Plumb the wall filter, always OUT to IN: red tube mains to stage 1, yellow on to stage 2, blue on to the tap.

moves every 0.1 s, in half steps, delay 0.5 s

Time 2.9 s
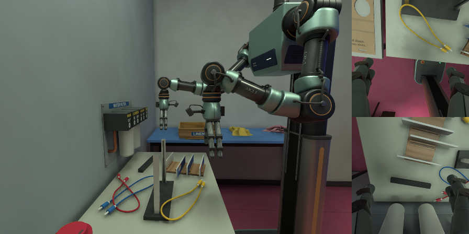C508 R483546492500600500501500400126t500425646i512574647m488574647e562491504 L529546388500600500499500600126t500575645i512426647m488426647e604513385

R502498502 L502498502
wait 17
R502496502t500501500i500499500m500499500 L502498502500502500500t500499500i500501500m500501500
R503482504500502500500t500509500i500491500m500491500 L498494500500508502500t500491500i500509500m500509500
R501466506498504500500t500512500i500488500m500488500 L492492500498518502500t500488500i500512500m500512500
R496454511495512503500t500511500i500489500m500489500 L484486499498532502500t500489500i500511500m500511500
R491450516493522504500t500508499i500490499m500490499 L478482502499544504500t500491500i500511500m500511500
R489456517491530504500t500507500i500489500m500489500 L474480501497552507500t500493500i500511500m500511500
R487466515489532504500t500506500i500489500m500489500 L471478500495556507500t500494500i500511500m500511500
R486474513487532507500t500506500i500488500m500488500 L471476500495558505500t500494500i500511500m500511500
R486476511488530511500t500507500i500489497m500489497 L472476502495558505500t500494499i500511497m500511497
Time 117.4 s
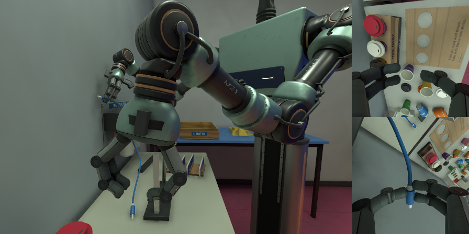C508 R433509419487581443565464433008t500486628i512510630m488512630e489509494 L486541310480598496597519488031t500525629i512477630m488477631e560517349

R506498478500496500500 B499498491
R505498474500496500500 B499498490
R505498466500496500500 B498498488
R504498460500494500500 B498498486
R505496456500494502500 B498497485
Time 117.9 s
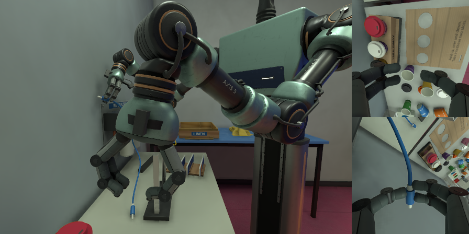C508 R433509418487581443565464433008t500486628i512510630m488512630e489510492 L485541311480598496597519487031t500525629i512477630m488477631e559517350

R507496454500494502500 B498497484
R506498452500492500500 B498497482
R508498447500492500500 B497497480
R507496443500492500500 B497497479
R508496439500492500500 B497496479
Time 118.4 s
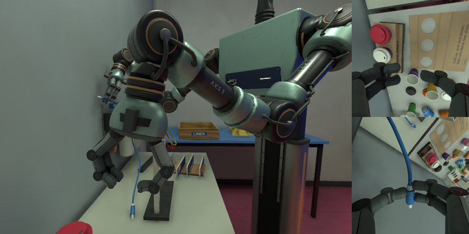C508 R433509418487581443565464433008t500486628i512510630m488512630e490513485 L479541318480598497596519482031t500525629i512477630m488477631e555517353

R507496437500490500500 B497496478
R507498435500490502500 B497496477
R507498435500490502500 B497496476
R507498435500490500500 B497496476
R509496433500490500500 B497496475
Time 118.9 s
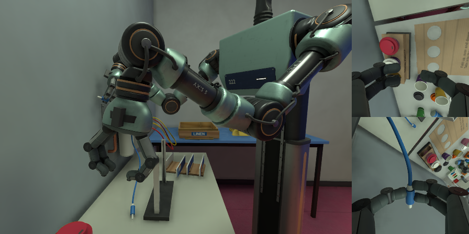C508 R433509418487581443565464433008t500486628i512510630m488512630e494514477 L472541328480598498595519476031t500525629i512477630m488477631e550517359

R509496433500492500500 B497496475
R508498431500492500500 B496496475
R507498433500490500500 B496496476
R507496437500490502500 B497496477
R507496437500490502500 B497496477
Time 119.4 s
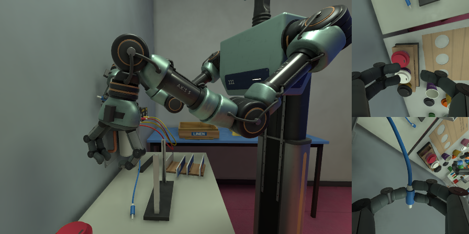C508 R433509417487581443566464434008t500486628i512510630m488512630e498512471 L464541343480598500592519467031t500525629i512477630m488477631e544517366

R506498440500492500500 B497496478
R508498439500492500500 B497496478
R509496443498492500500 B497496479
R507496445498492500500 B497497480
R506498452500492500500 B498497482
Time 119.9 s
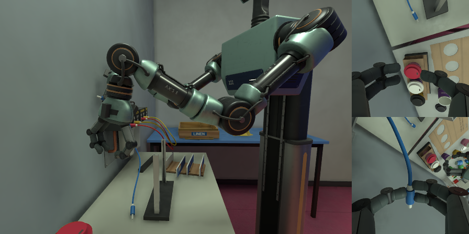C508 R433509417487581443566464434008t500486628i512510630m488512630e503507468 L457541359480598502589519459031t500525629i512477630m488477631e539517374

R507498454500492500500 B498497482
R505498456500494500500 B498497484
R504498462500494500500 B498498486
R505496466 B498498488
R506498470500496500500 B499498489
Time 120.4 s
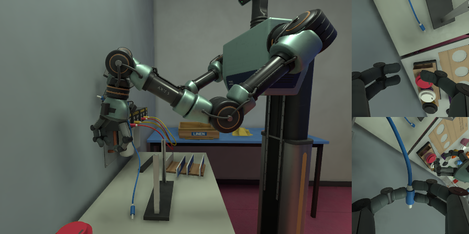C508 R433509416487581443566464434008t500486628i512510630m488512630e506502468 L452541372480598504586519452031t500525629i512477630m488477631e535517381

R505498476500496500500 B499498491
R503496483 B499499493
R503498487500498500500 B499499495
R505498493 B500500497
R504498497
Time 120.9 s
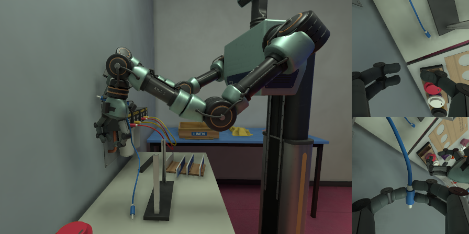C508 R433509416488581443566464434008t500486628i512510630m488512630e508498469 L450541381480598505583519448031t500525629i512477630m488477631e533517385

hold
hold
hold
hold
L506512501500496498500
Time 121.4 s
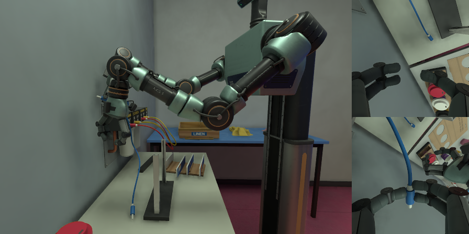C508 R433509416488581443566464434008t500486628i512510630m488512630e509497469 L449541384480598505582519446031t500525629i512477630m488477631e532517387

L510528498502492498500
L514542499505486493500
L514548499508478488500
L513552501509474486500
L513556501509472486500
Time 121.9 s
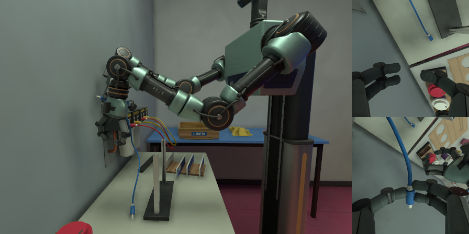C508 R433509416488581443566464434008t500486628i512510630m488512630e509497469 L449542384481598505583519447031t500525629i512477630m488477631e533518387

L511562502511472485500
L510570500513472485500
L510572498516476487500
L513576495516476487500
L517570494516474489500
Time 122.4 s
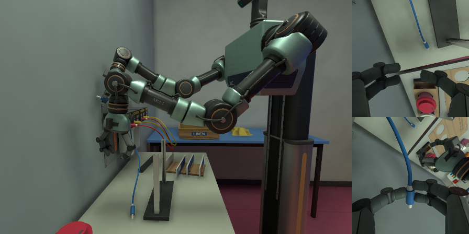C508 R433509416488581443566464434008t500486628i512510630m488512630e509497469 L452555384490599509593513466031t500525629i512477630m488477631e535520385

L521560494516474490500
L525552495514474491500
L528550496514472491500
L525548501515474493500
L524548505513478495500
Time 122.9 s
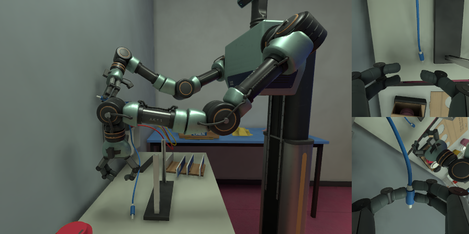C508 R433509416488581443566464434008t500486628i512510630m488512630e509497469 L455577383500597522600502493031t500525629i512477630m488477631e535520379

L517542511508486498500
L511532512504494499500
L506516509
L503504504500498500500
hold
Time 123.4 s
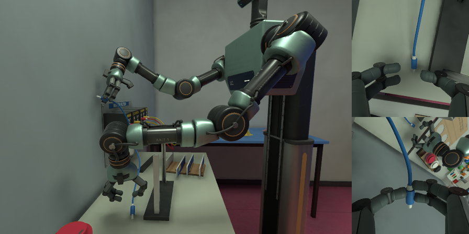C508 R433509416488581443566464434008t500486628i512510630m488512630e509497469 L461590383500594534599494514031t500525629i512477630m488477631e539524374

hold
hold
hold
L502496502
L500496502
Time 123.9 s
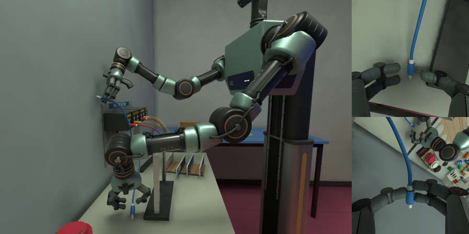C508 R433509416488581443566464434008t500486628i512510630m488512630e509497469 L462595384500593536598493518031t500525629i512477630m488477631e540524374

L500496502
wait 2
L504506507t500496500i500504500m500505500
L505516513t500495500i500505500
L505522513m500505500
L502524512t500497500i500505500m500505500
L502522510t500498500i500505500m500505500
L502516508t500498500m500505500
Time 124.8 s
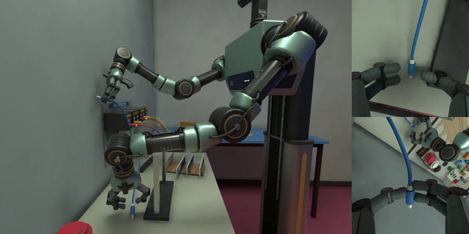C508 R433509416488581443566464434008t500486628i512510630m488512630e509497469 L462595384500593536598493518031t500525629i512477630m488477631e540524374

L503506505t500497500i500505500m500505500
L503500504t500496500i500505500m500505500
Lt500496500m500505500
Lt500501500i500505501m500501500
Li500505500m500500499
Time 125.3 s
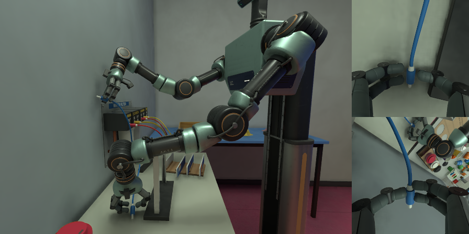C508 R433509416488581443566464434008t500486628i512510630m488512630e509497469 L462601387500593536598493518018t500519630i512484630m488484631e538523376

L502498500500502500500i500505500
Lt500495498i500501499m500504498
Lt500489495i500504497m500508497
L504496501t500485492i500507495m500511495
R502496502 L504490499t500486492i500510494m500512494
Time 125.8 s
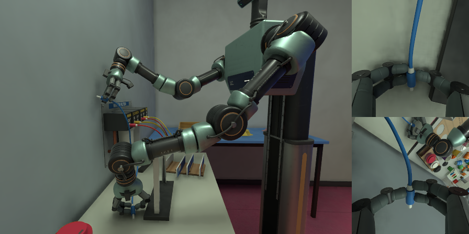C508 R433509416488581443566464434008t500486628i512510630m488512630e509497469 L462602388500593536598493518012t500518630i512490631m488488631e538523376

R505492503 L504474497t500487492
R506490507 L498452492498504502500t500487492
R504488511498502500500 L491428486493510506500
R506488517 L486418480489516508500i500511493m500512493
R509490523498504498500 L480418482486522511500
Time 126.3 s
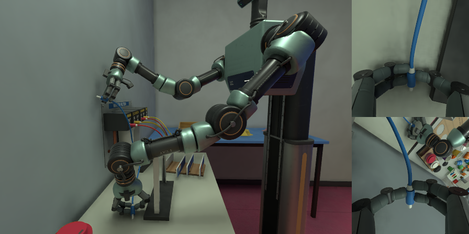C508 R433509416488581443566464434008t500486628i512510630m488512630e509496469 L462602388500593536598493517007t500515629i512491631m488489631e538522376

R509492525498504498500 L476426482486524513500
R507494525496504499500 L476434484487526515500
R508494527496506499500 L478436484487526517500
R510496527496506499500 L478436484489526517500
R512496528496506499500 L478434484491526516500
